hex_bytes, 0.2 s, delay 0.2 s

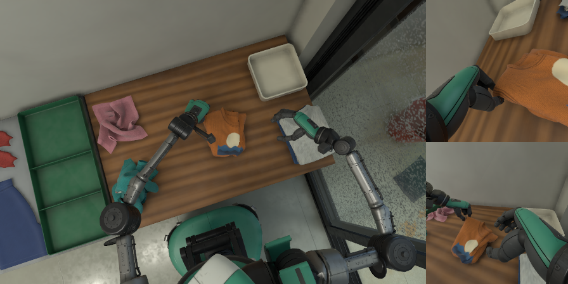R 227 978 210, -72 69 -10, -29 -17 94, 49, tips 15 15 124, 21 79 125, 4 79 125, -13 80 121, -27 82 109. L -37 1092 283, 2 100 1, -46 2 -89, 0, tips 15 -36 125, 17 -51 125, 7 -45 63, -10 -43 56, -22 -42 51. Base. Camera 1164, 0 99 17, 100 0 0

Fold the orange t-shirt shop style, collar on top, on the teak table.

8008008008008008007B98008008008008008008008008008008008008008008008138006E58238027FFFF4800800800800800800800800800800800800800800800800800800
